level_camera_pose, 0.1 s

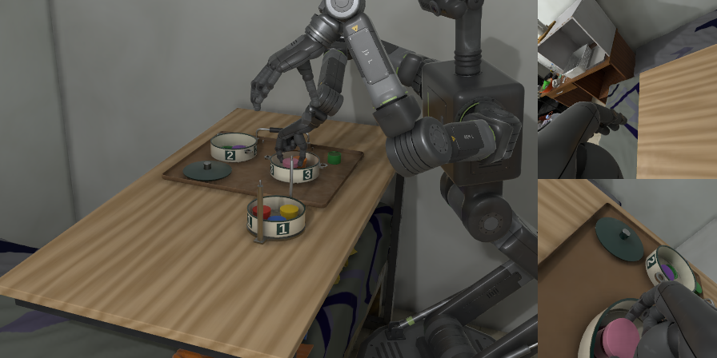R 70 768 1855, 1 100 0, -89 1 45, 28, tips 15 17 125, 15 75 125, 6 45 63, -10 43 56, -22 42 51. L 38 409 1291, 0 100 0, 100 0 8, 96, tips 15 12 123, 21 -106 124, 4 -106 125, -13 -107 122, -28 -104 102. Base. Camera 832, 0 41 91, 100 -1 0
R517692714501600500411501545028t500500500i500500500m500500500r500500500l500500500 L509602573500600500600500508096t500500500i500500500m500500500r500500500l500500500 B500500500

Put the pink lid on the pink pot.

R517696714502600499411502545012t501518497i502483497l501500500
